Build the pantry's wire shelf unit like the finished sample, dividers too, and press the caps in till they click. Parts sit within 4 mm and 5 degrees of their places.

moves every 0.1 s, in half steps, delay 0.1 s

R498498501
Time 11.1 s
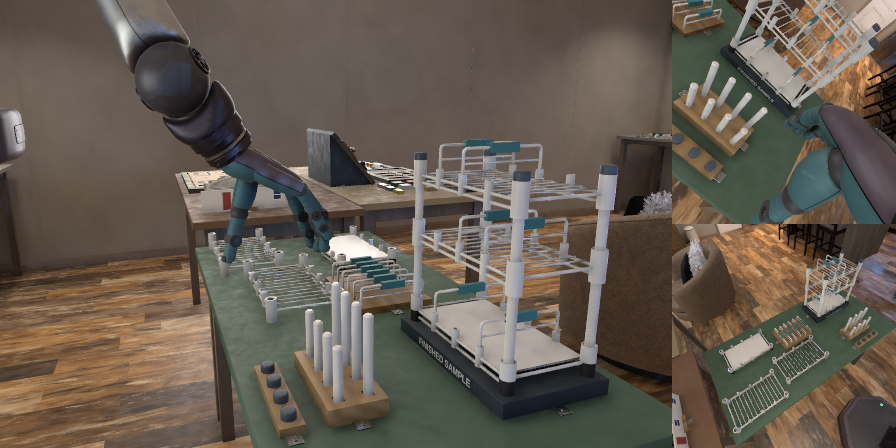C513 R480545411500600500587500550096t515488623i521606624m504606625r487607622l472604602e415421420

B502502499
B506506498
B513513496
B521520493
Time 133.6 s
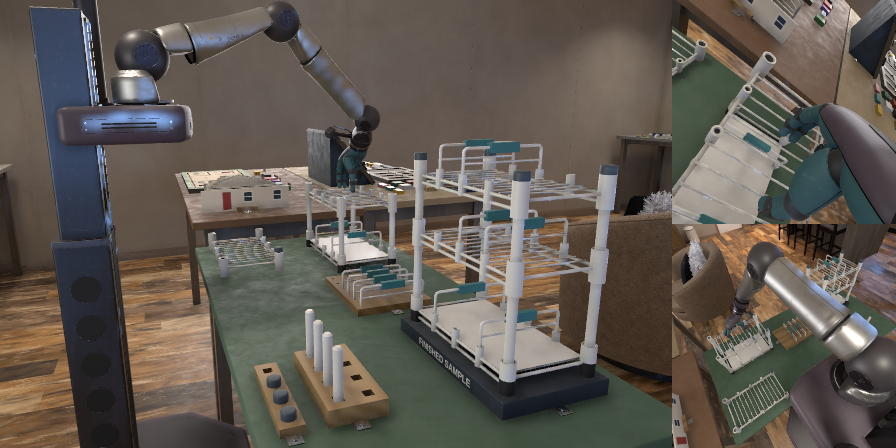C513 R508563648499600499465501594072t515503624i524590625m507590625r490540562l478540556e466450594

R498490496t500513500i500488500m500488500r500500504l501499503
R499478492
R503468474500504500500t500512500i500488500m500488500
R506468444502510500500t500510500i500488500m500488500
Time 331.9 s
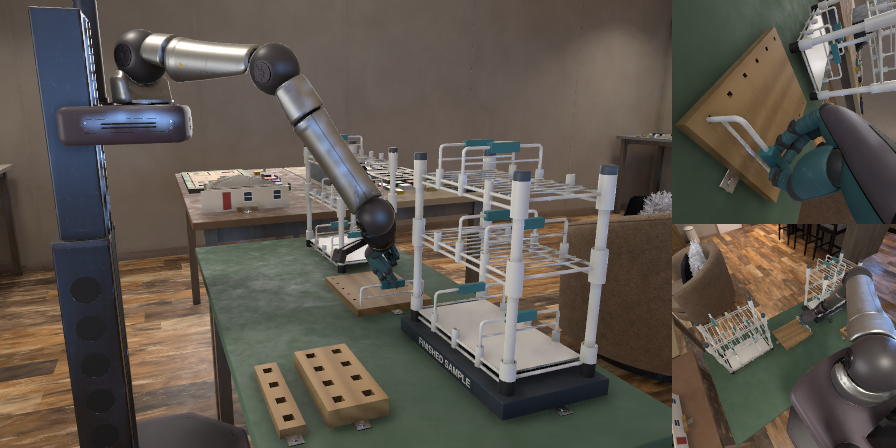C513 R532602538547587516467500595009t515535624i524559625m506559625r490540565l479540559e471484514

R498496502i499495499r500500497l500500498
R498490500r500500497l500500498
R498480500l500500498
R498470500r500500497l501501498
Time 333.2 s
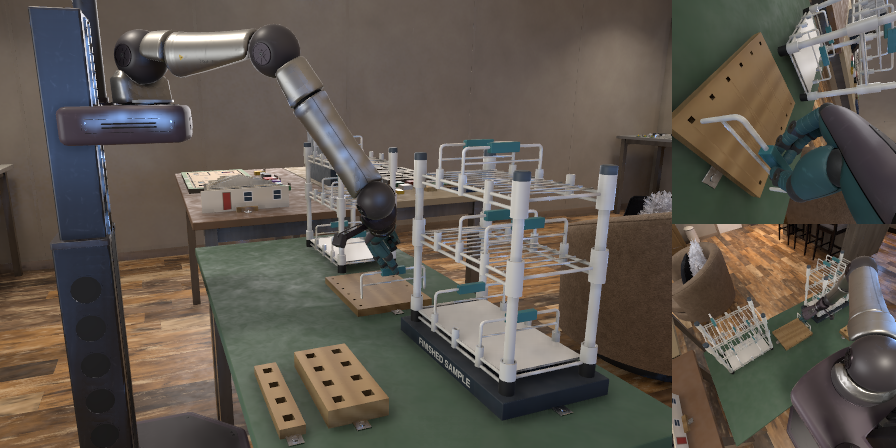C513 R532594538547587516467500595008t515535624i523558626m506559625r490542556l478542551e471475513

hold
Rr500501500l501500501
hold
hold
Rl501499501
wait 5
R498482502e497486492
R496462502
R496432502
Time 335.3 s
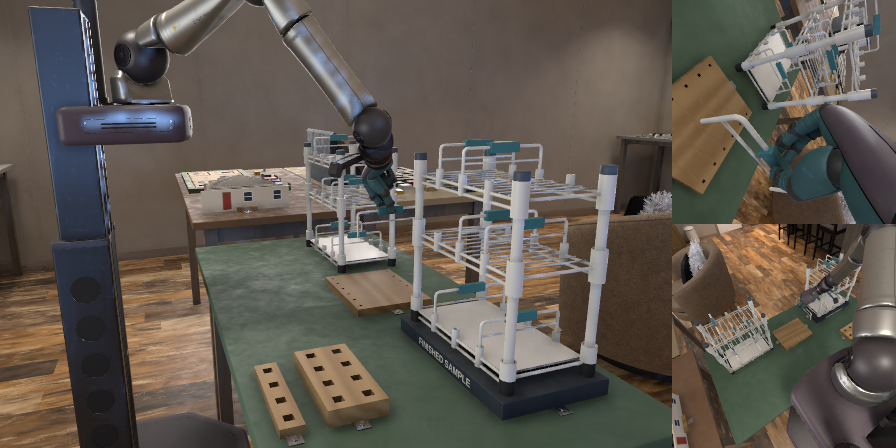C513 R530556542547587517467500594008t515535624i523558626m506559625r490542557l479541552e465442514

R462368568500498502500e449388543
R455382586
R447398601
R439422614502498500500
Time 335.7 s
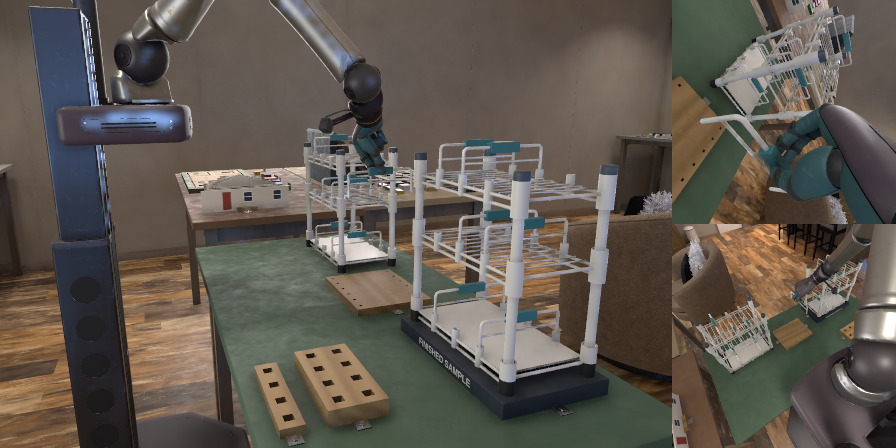C513 R524535553546587517466500594008t515535624i523558626m506559625r490542557l479541552e457424521

R436440624
R438454632502498500500e465448548
R441460634500498502500e471456549
R447462639
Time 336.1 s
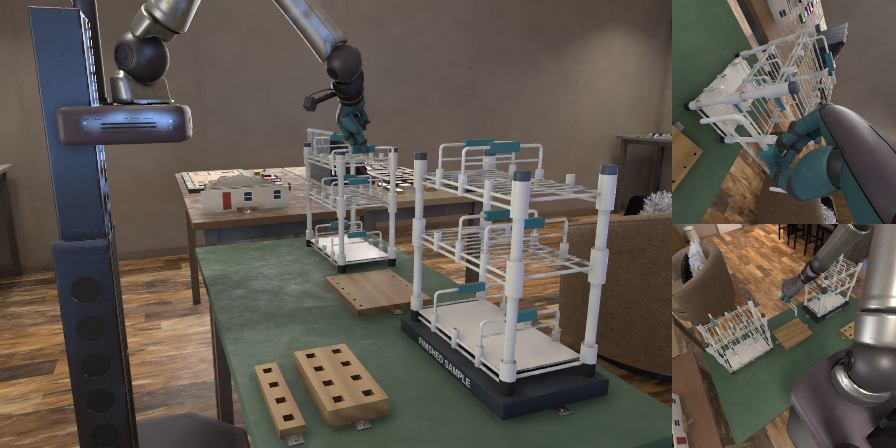C513 R515526572546587518465500594008t515535624i523558626m506559625r490542557l479541552e450412529

R453462642
R462464645500498500500
R470464646
R478462647502498500500e496488560
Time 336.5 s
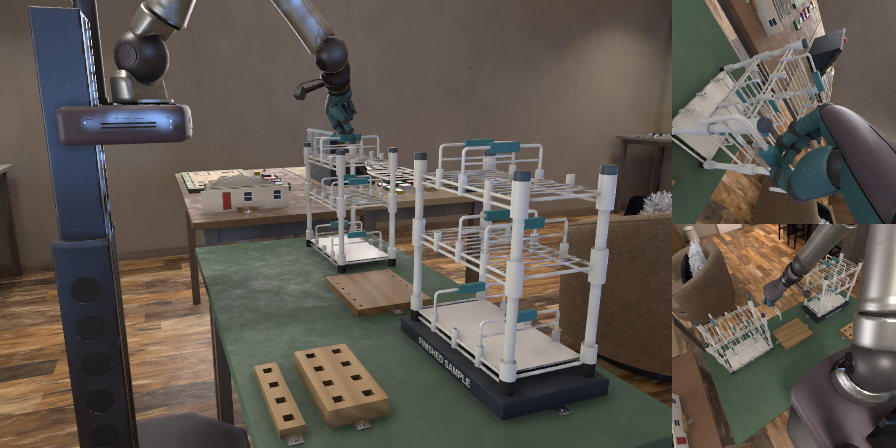C513 R508520595545587517464500593008t515535624i523558626m506559625r490542557l479541552e446406538

R486462647502498500500e501494562
R492462646502498500500e505500567
R498466649e508504575
R500474649e512512580
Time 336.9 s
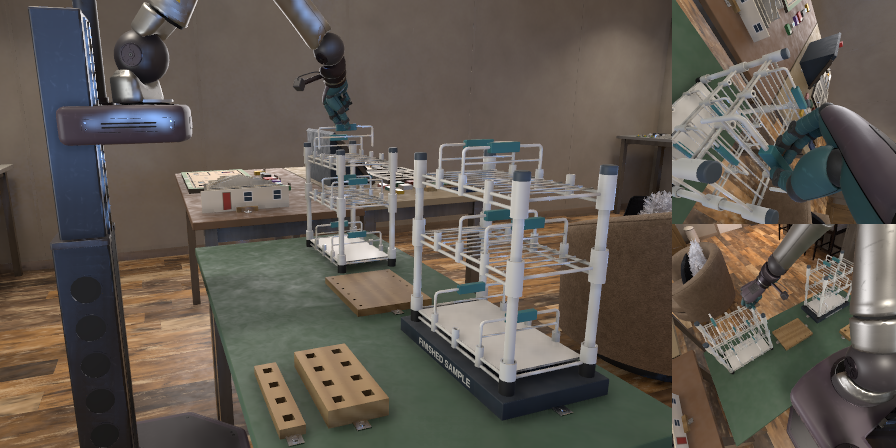C513 R506515618545587518463499593008t515535624i523558626m506559625r490542557l479541552e446404548

R502484647e517520582
R502504631500498500500e526530575
R502524609e533538566
R500540570e535540544
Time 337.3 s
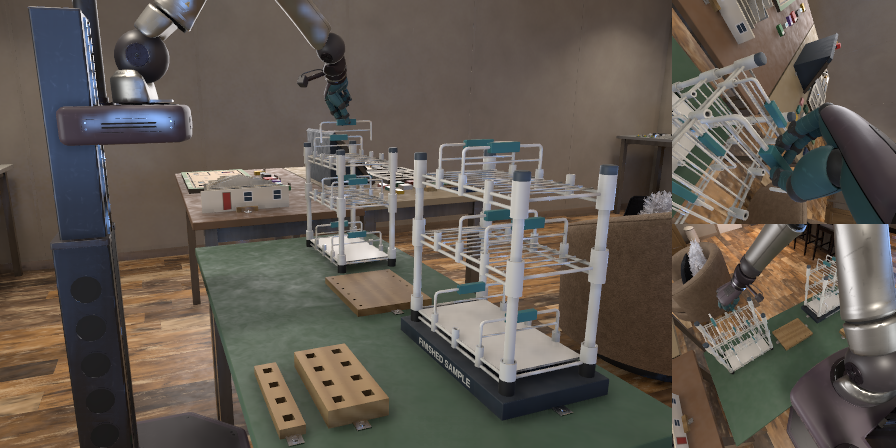C513 R507513641545588518463500593008t515535624i523558626m506559625r490542557l479541552e448407561

R500542538
R499530514
R498516502
hold
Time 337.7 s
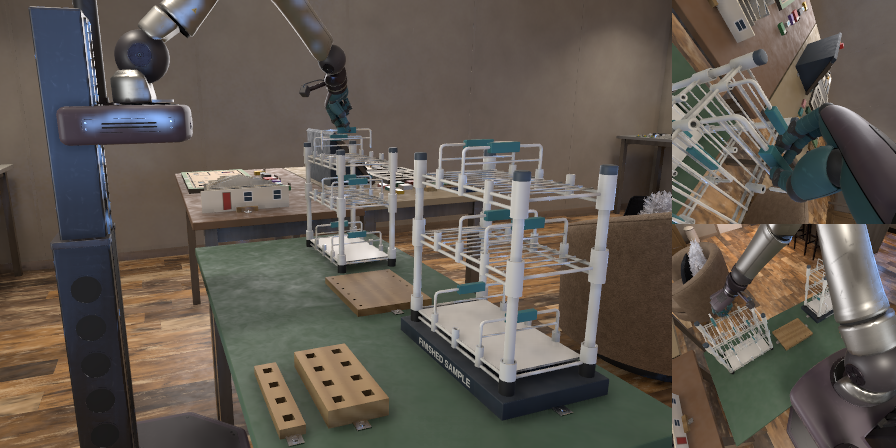C513 R507519649544588518462500593008t515535624i523558626m506559625r490542557l479541552e453412567

hold
hold
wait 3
R499498494
hold
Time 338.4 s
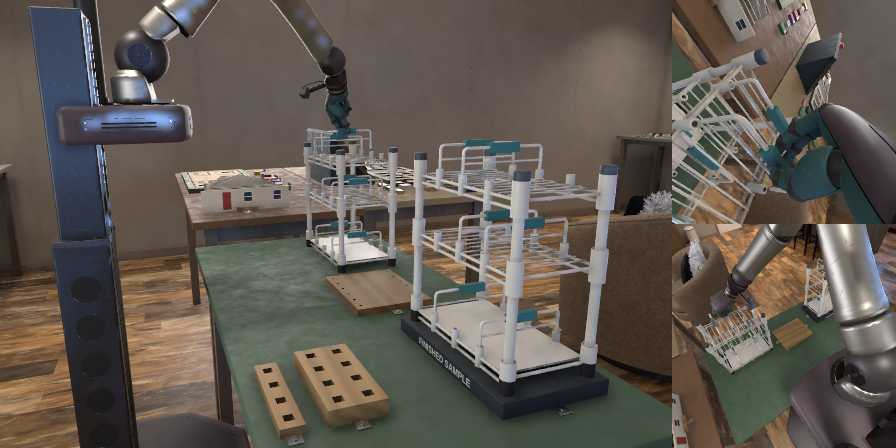C513 R507520648545588519462500593008t515535624i523558626m506559625r490542557l479541552e454413567

hold
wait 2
R500502496t501505499i500497499m500498499
R500504496
R500510496
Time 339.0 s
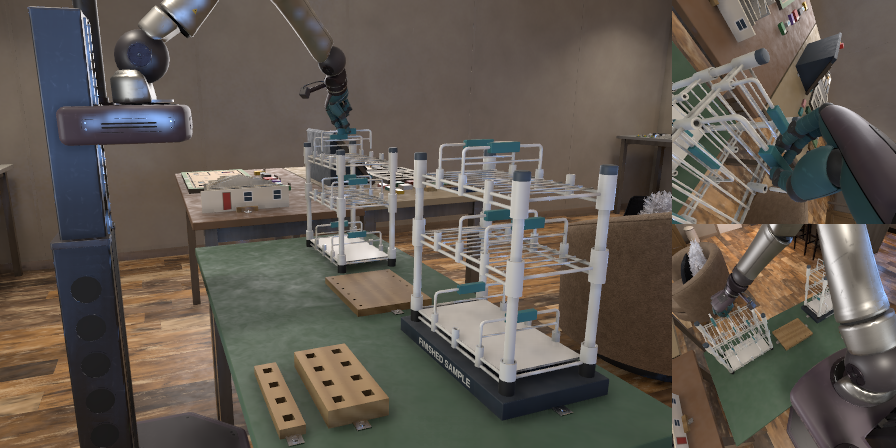C513 R507520648545588519462500593009t515535624i523559626m506559625r490542557l479541552e454413567

R498512496
R498516496
R498518498t500503499i499498500m500499500
R498518498
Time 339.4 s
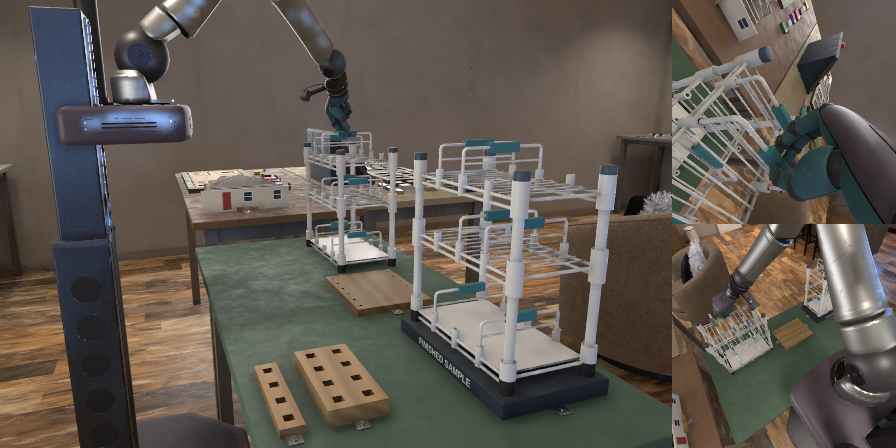C513 R508522648545588519462500593009t515535624i524558626m506559625r490542557l479541552e455414566

R498516498
R498512498
hold
R498502496t500502500i500499500
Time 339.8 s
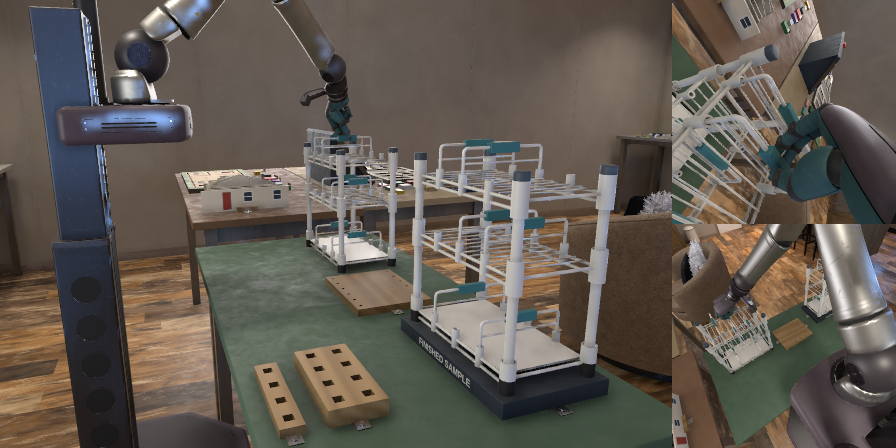C513 R508525648544588519462499593010t514535624i523559626m506559626r490542557l479541552e457416566

hold
R498500496m500499500
hold
hold
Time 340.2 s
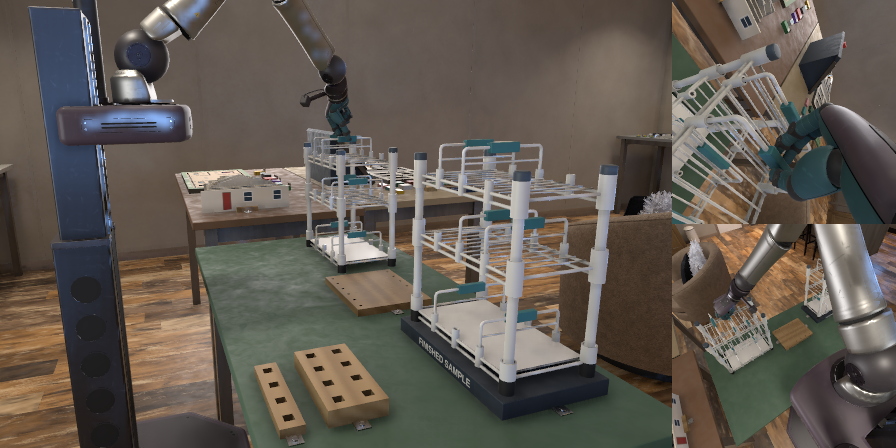C513 R508525648545588519462499593010t514534625i523559627m506559626r490542557l479541552e457416566

Rt501499500i500501500m500501500
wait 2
Ri500501500m500501500
Rt500499500
hold
